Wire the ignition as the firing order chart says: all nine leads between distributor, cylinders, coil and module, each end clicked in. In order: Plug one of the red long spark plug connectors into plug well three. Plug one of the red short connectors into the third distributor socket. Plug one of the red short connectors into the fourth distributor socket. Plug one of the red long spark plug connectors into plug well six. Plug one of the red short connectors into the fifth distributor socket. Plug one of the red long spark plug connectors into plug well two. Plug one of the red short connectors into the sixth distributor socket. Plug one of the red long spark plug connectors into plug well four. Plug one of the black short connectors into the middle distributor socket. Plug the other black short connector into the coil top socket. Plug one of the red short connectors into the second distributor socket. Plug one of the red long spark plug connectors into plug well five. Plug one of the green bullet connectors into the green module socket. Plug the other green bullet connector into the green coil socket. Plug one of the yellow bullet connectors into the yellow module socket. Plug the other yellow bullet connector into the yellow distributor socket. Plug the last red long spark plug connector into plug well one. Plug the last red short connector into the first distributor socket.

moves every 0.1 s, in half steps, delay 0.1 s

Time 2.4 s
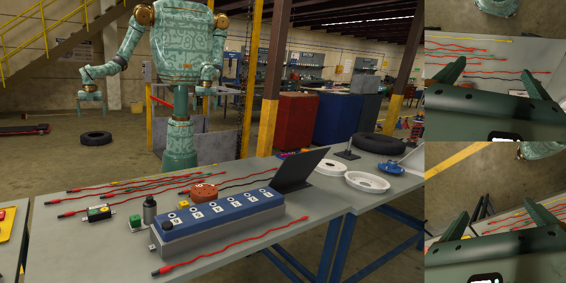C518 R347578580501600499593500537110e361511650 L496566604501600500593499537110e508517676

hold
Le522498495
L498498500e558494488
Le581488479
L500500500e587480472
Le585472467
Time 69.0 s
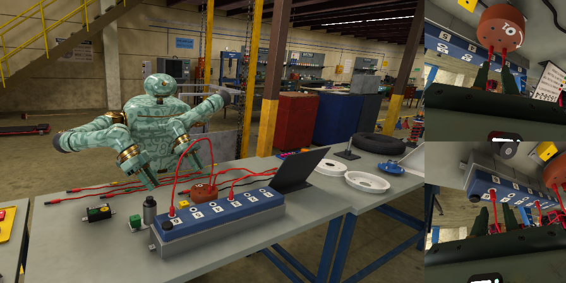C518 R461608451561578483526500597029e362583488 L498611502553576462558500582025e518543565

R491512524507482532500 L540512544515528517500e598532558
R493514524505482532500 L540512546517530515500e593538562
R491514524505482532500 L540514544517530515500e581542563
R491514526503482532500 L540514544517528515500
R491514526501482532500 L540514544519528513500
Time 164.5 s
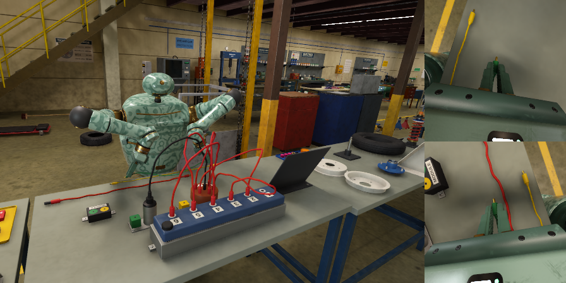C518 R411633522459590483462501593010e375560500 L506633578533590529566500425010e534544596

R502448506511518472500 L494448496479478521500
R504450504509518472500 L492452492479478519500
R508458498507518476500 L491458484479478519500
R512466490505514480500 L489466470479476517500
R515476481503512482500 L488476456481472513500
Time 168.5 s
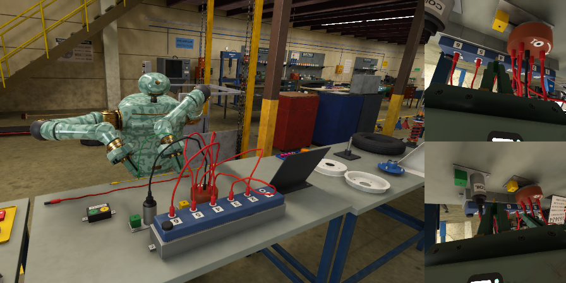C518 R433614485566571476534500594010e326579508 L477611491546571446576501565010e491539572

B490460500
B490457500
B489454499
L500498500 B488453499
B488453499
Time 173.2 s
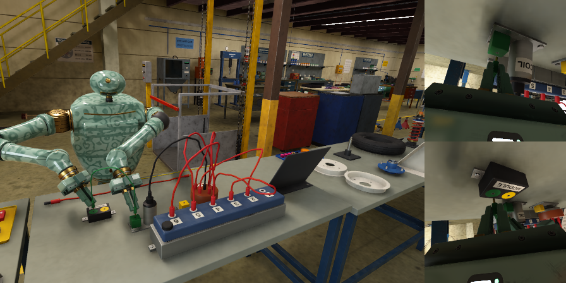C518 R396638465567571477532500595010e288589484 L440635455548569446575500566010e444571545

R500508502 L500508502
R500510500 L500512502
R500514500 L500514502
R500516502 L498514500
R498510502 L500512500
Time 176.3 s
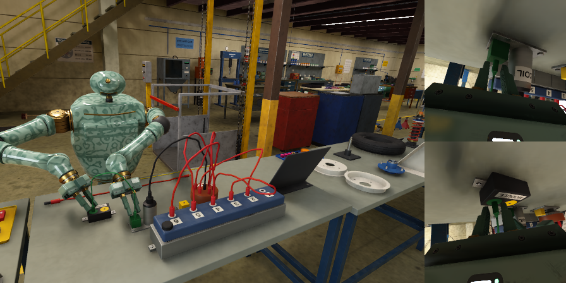C518 R396642465566571477533500595023e288592484 L440639455548569446575500566023e445576545

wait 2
R496496502 L498496504
R492492504 L494492506
R482478509 L487480517
R472464511 L479466527
R459448516 L471450535
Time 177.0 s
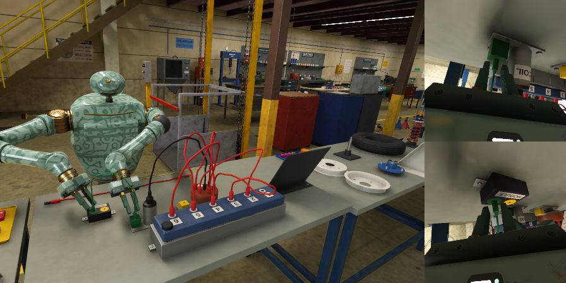C518 R394640466566571477533500595023e286591485 L439638457548569446575500566023e446574545

R449436520e449460522 L466440543
R449440522502496504500e457462522 L470440553502504502500
R457452524504492512500 L482452559506510504500
R471470525507490518500 L503472562512514508500
R483488527507486524500 L521490563516520511500e564470547
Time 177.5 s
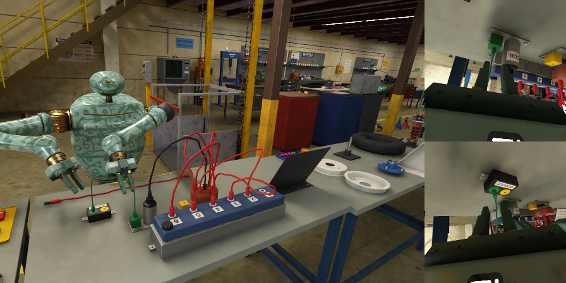C518 R381626471564574479530501595023e274582490 L431623469545570445578500563023e451560551

R491498526507484530500 L531500567519524513500e574484555
R495504526507482534500 L535506569521524513500e583500563
R495506528507482534500 L537510569523526513500e575508561
R495508526505482532500 L537510567522526511500e569508565
R495504526503482532500 L537506569522526509500
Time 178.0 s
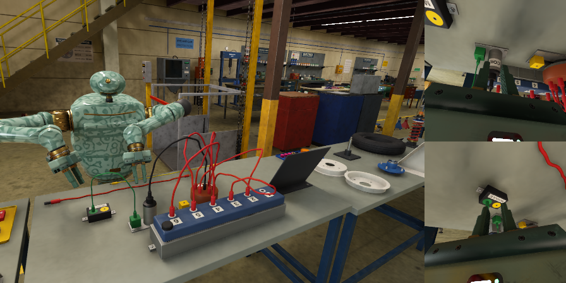C518 R378625478544589493515500599023e281576486 L439623487525583451589500545023e471556566

R495504528503482534500 L537508571524526509500
R495508526503482534500 L539510568524526507500
R497508524501482534500 L539508566524526507500
R497504526499484532500 L539508566524526505500
R495504526497484532500 L539508566524526503500
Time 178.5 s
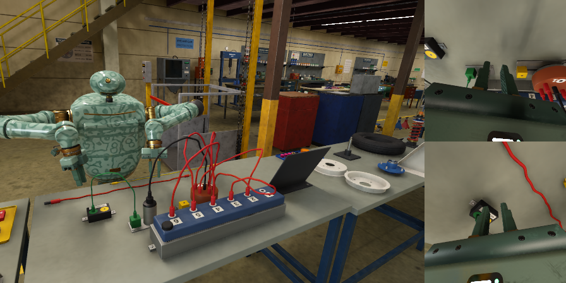C518 R377627484515599500498500600023e296569482 L449625505508594466598500522023e485559583

R495506526497482532500 L537508567524526503500
R497506526495482532500 L537508567526526501500
R497506526495482532500 L539510568526526499500
R495506526493482530500 L541508568526526499500
R495506526493484528500 L539508568526526497500
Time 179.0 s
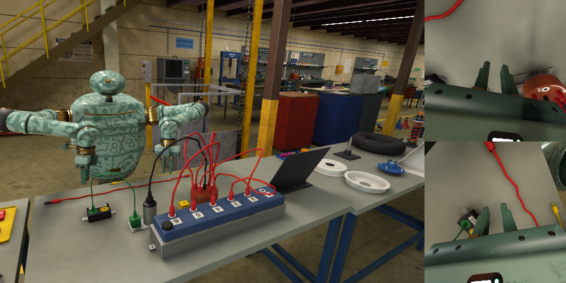C518 R376629491485599497481500598023e313562482 L459628523500599486600499497023e491562595

R497506528493486526500 L539508566526526495500
R497506528495490520500 L541508568526526495500
R497508528497490516500 L541508568526526495500
R495508528497492514500 L539508570526526493500
R495508528495492514500 L541508570524528491500
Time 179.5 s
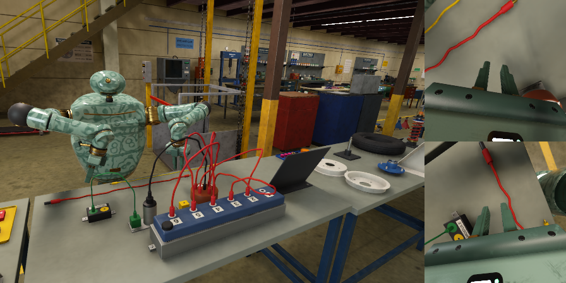C518 R375631498465593488469500595023e328557484 L470630542503600509596500473023e493563604

R495508528495492514500 L541508568524528489500
R497508530495492514500 L541508568525528487500
R497508530495492514500 L539508568523528487500
R495508528494492512500 L541508568523526487500
R495506528494492512500 L541508568521526485500
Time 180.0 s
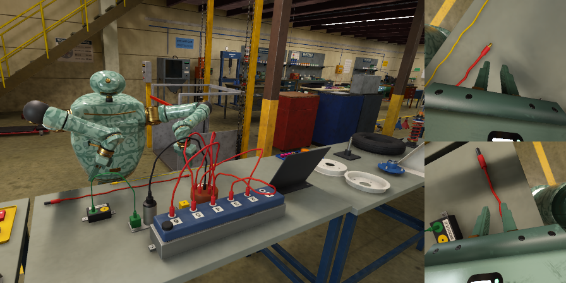C518 R374633506454586480462500592023e340555488 L480632560517595527586500449023e495564612

R495508528495492514500 L539508568521528483500
R497508528495492514500 L539508568521528481500
R497508530494492512500 L539508566519528481500
R495508528494492512500 L539508566517526481500
R495508528492492512500 L539508568517526479500
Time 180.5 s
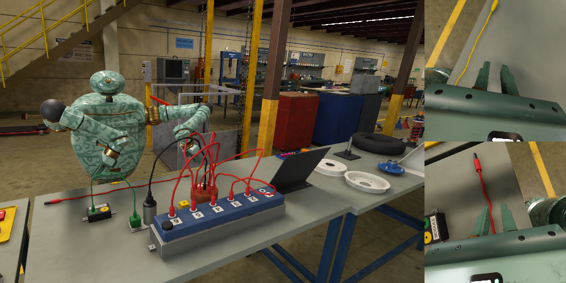C518 R372636513445579472454500589023e352554494 L491635579539584537570500428023e496568622

R497508526494494510500 L535506563515526481500e496536560
R497506524494494510500 L528506553513522483500e496538558
R497504518496496508500 L520504539509516486500e494528540
R498502510498498504500 L513502525506510490500e495514526
L506500512
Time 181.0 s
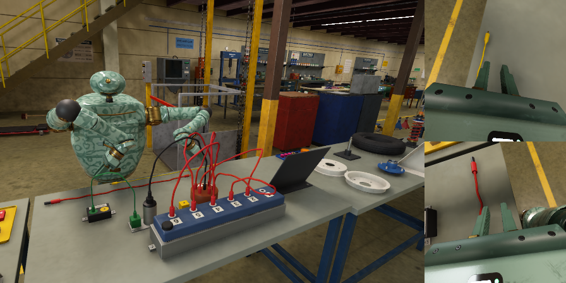C518 R372638520439571464449500586023e362554501 L499637594559572536553500415023e495576637

R498500502500498500500
hold
hold
R500500500
R500500500 B498504500
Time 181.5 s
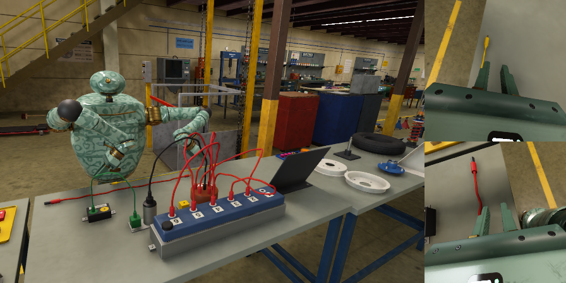C518 R371638520439571463448500585023e362554502 L500637595561571536551500414023e494577639

B495513500
B492524500
B490532500
B488535500
B489533500
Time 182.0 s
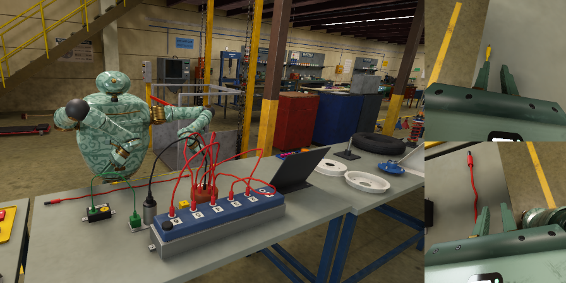C518 R378638528440571463448500585023e369555509 L507637603561571536551500414023e501577646

B491527499
B494518500
hold
hold
hold
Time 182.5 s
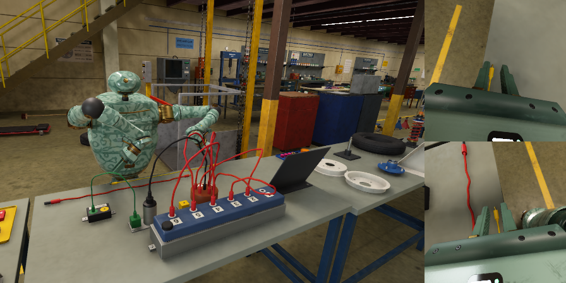C518 R387638538439570463448500585023e377555519 L515637613561571536551500414023e509577656

hold
hold
R502512500 L500512502
R502526496 L502528502500498500500e502516500
R504540496 L504546504e502526496
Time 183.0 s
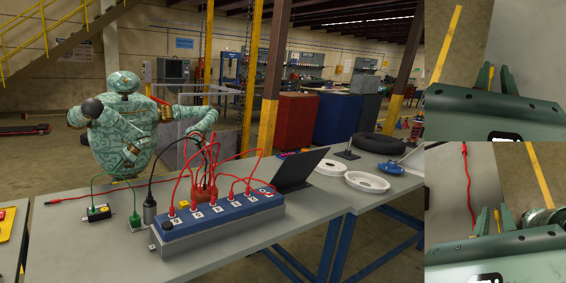C518 R386639537440571463448500585023e377555518 L515638612561571536551500414023e509577655

R506550498 L506556506500498500500e502528494
R504546498 L502550506
R500538498500498500500 L500538502
R498526500 L498524500
R500514502 L498514500
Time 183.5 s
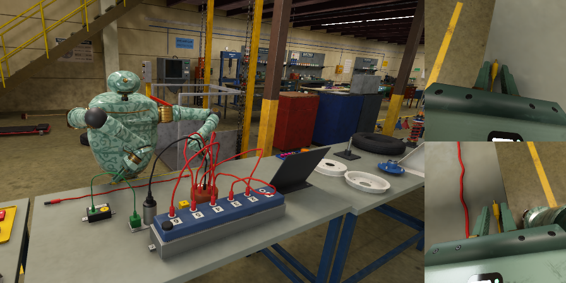C518 R387650536439570463448500585023e381565517 L516651613560570537553500415023e510583653

R500506502
hold
hold
R500500500500500498477 L498504502498498502478
hold
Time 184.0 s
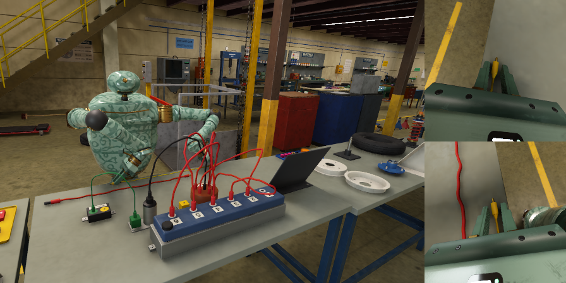C518 R387652536440570463447500585023e381567518 L516652613561570537552500415023e510583652

hold
L502504498
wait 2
R502494498 L502500496
R502486498502500498500 L504490494498500504500
R502472502504502492500 L504474490494500508500
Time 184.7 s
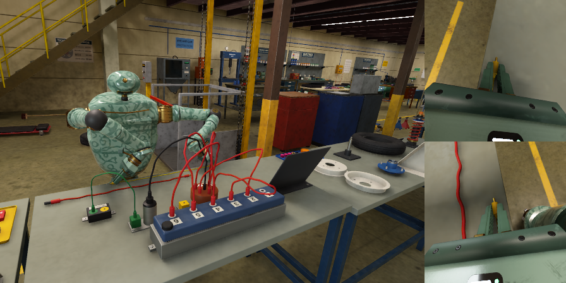C518 R387652536440571463447500585010e381567517 L516652613560570538553500415010e510583652

R502456506507506486500 L504456488490496512500
R502446506511510482500 L503446484489492518500
R504444504513514477500e437462469 L505442478487486521500
R504444504513516475500e433468469 L505444476483482523500
R504446506513518473500 L505444476481480523500
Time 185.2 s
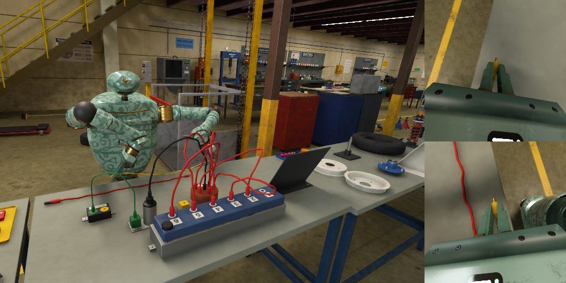C518 R389641537449582473453501589009e370557512 L517641609547581534558500419010e508580659

R506448508513520473500 L505446476481480523500
R506446508511520472500 L505448476481480523500
R504448506511520472500 L503448476479480521500
R504448504509520472500 L501448474479480521500
R504452496507520474500 L497452466479478519500
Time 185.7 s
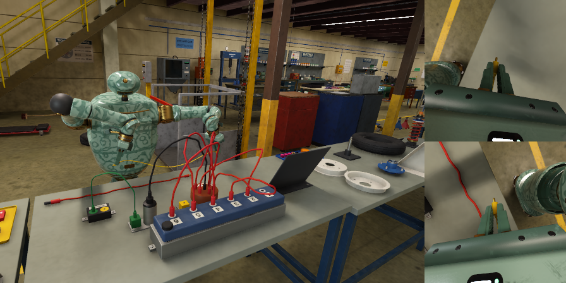C518 R390626539470595490470501596009e350549506 L518626602522595523573500431010e507578661

R503456486507520474500 L490456454479476517500
R503460476505522476500 L480460445481474513500
R501464466503522478500 L471464435482472511500
R500464460503522478500 L467464429480472511500e504468460
R498466456501522480500 L465466425480470511500
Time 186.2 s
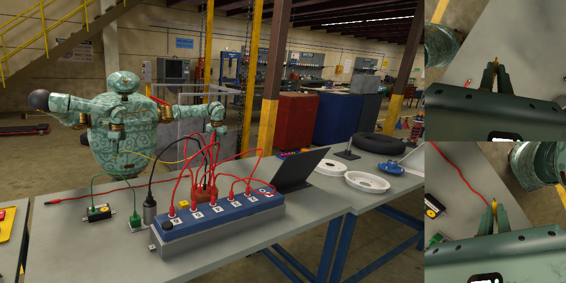C518 R391614534492600499490500600009e331547504 L515615589504600508587500450010e509573655

R498466456499522480500 L465466425480470509500
R500466458499522480500 L467468427480470507500
R500466458497524478500 L465466425478470505500
R500466458497524478500 L465466425478470505500
R500466458497522480500 L465468425478470505500
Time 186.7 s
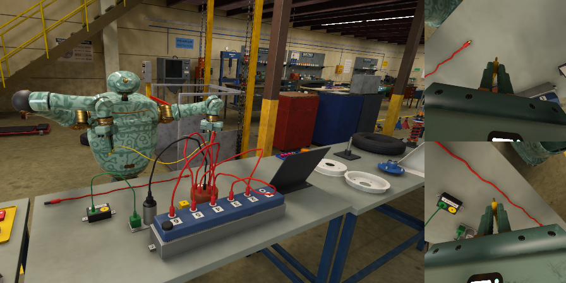C518 R392605522512599499512500599010e315549505 L505605568497599489597500476010e509565644

R502468456495522480500 L465470425478470503500
R502476456493524480500 L465478423478470501500
R500488458493524480500 L465488423478470499500
R500502458491522480500 L465500423478470499500
R502514458491522480500 L465510425478470497500e494490456
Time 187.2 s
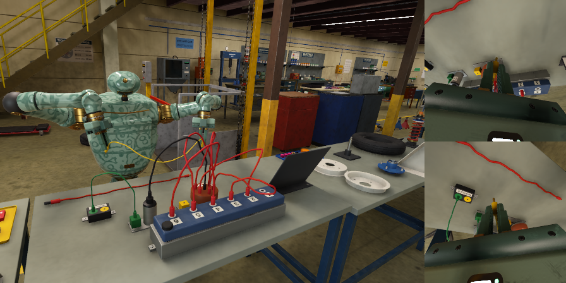C518 R392598510529595490534500594010e304552506 L496599547501595470600501505010e509560633

R502520458491522480500 L465518423478470495500e492490450
R502524456491524480500 L465522423478470495500e488490440
R502524456489524480500 L465522423478470493500e483488437
R500524456487522483500 L465522423480470493500
R500524456487522483500 L465522423480470491500
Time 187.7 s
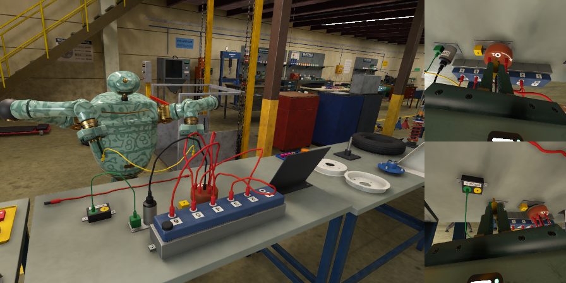C518 R393604498542587474553500585010e298559506 L487603526515588454594501533010e505557618

R502522456487524483500 L465522423480470489500
R502524456485524485500 L467522423480472489500
R504526458485522487500 L471524425482472489500
R508532458487518486500 L479530429486474491500
R514540457490514490500 L489540436490480490500
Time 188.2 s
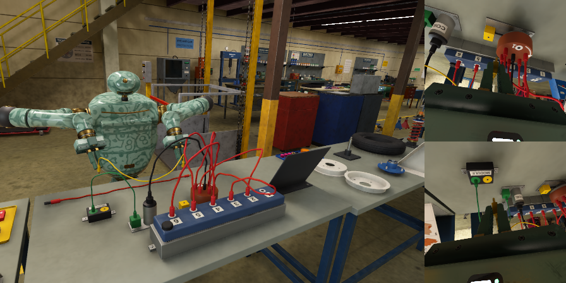C518 R394611486546576454570500571010e296566505 L478609504537577447581501558010e494555594

R520550459492510494500 L506550446492488492500
R526558461 L522562455
R531562465 L529568463
R529564467 L529566467
R523556473 L525558475
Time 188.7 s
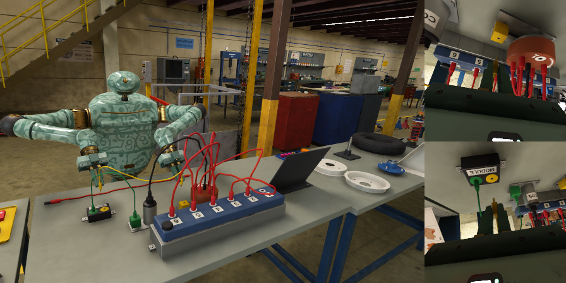C518 R400625475546571447575500566010e303575501 L480623490545572448575501566010e487565581

R515544483 L517546485e494528488
R510530492 L510532494
R502518498 L504518498
L502510500
L500502502
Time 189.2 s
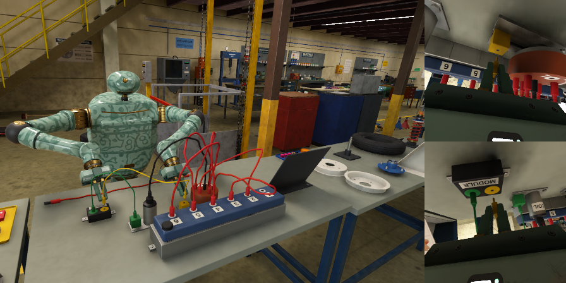C518 R404637470547571447575500566010e308580499 L484634485546572447575501566010e485573578

R500498500
hold
hold
R500508502498500498500 L498504502
R500514502 L496510502498498498500
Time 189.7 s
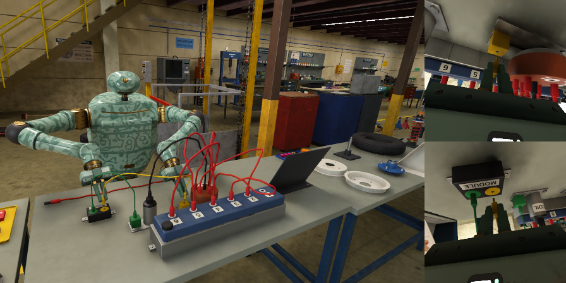C518 R404637470547571447575500566010e308581499 L484635485546572447575501566010e485573578

R500516502 L496512502
R500514502 L498512500
R500514502 L500514502
R498514502 L500516502
R498512502
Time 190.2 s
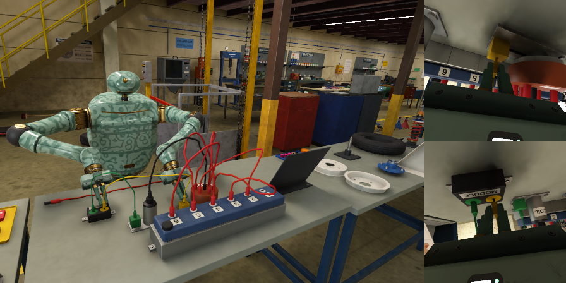C518 R404641470547570446575500566010e309583499 L483638486547571447575501567010e485575577

hold
L502504500
hold
R500506500 L502506500
R500512500502500502500e508496498 L502512500502500500500
R500520500504500504500 L502520500504500502500
R500526500 L502526498504500504500
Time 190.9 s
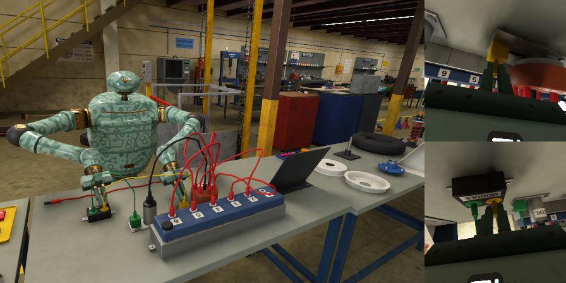C518 R404642470547569446575500566010e309584499 L483640486547570447575500566010e485576577

R502528500506500506500 L502528498504500504500
R502530500 L502528498506500504500
R502534498506500506500 L504534498
R502538498 L504536498506500506500
L504538498
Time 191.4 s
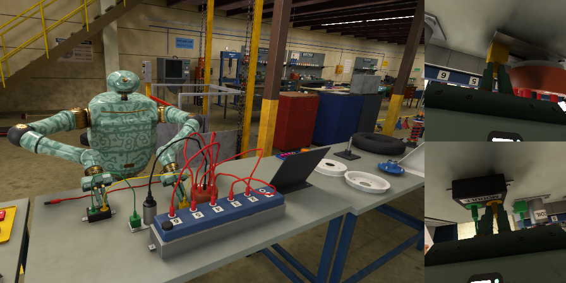C518 R404643470547570446575500566010e310584498 L483641486547571447575500566010e484577576

R500530500506500506500 L502528498506500506500
R500520500504500504500 L502518500504500504500
R500518500 L502516500
hold
hold
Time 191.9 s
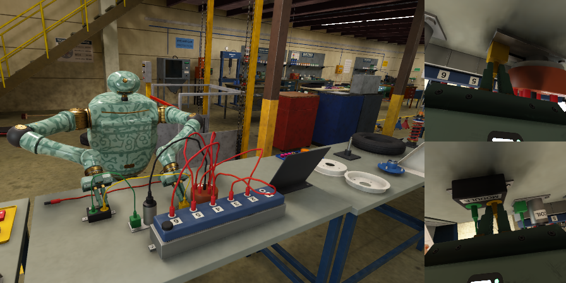C518 R404643470547569446575500566010e309584498 L483641486547571447575501566010e485577576

R500506500504500502500 L502506500502500502500
R500498502502500500500 L502496500502500500500e498488500
R500496502 L500494502
hold
hold
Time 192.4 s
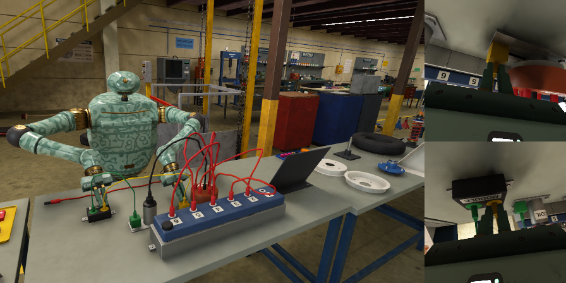C518 R404643470547570446575500566010e309584498 L483640485546571448575500566010e485576577

hold
R498496502498500500513 L500494502498500498513
hold
L500496502
hold
hold
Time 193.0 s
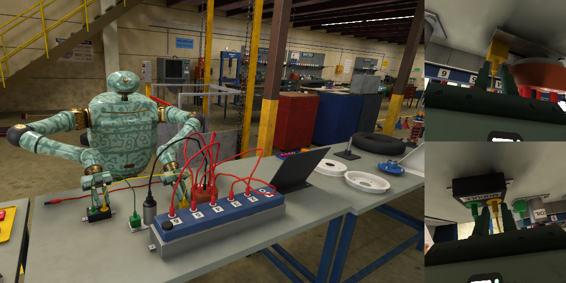C518 R404642470547570446575500566023e309584499 L484639486547571447575500566023e485575577

hold
R498498502 L496498504
R496494506 L494494506
R490482512 L490482512
R481468523 L481468523
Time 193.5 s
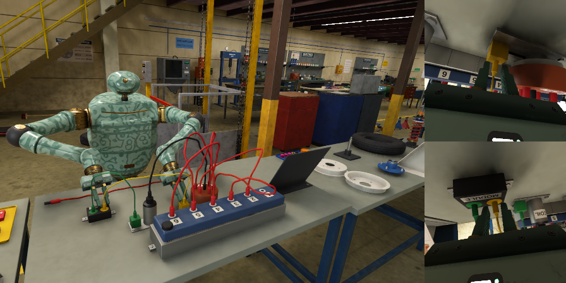C518 R404642471547570446575500566023e308584499 L483639486547571447575500566023e485575577

R471452533 L471452533
R464438542502500500500e459466516 L466436541
R458438544504496502500e455464520 L464436548504504504500
R460450540506492506500 L468448549508510506500
R461470528510488512500 L480468549512516508500
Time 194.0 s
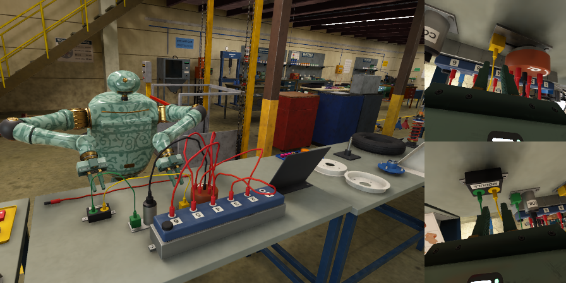C518 R396629480547570447575500567023e299577502 L475626495545571447576501565023e488565582

R467486515515484515500 L492486544516520511500
R468498509517478517500 L498498544521526513500e532492545
R468504505517478519500 L500506544523528513500
R468506505517478521500 L500508544523528513500
R470506503517478521500 L502508542522528511500
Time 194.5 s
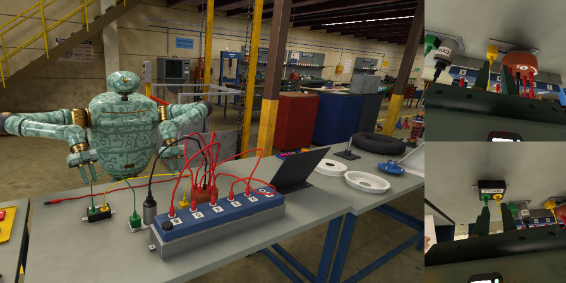C518 R386625484544582464563500578023e290573507 L473622508527583452588500548023e496561593

R470506503515476523500 L504508542524528511500
R470506505513476523500 L502508542526528509500
R470506505513478523500 L502508542526528507500
R470506503511478524500 L504508542524528505500
R470506503509478524500 L504508542524528503500
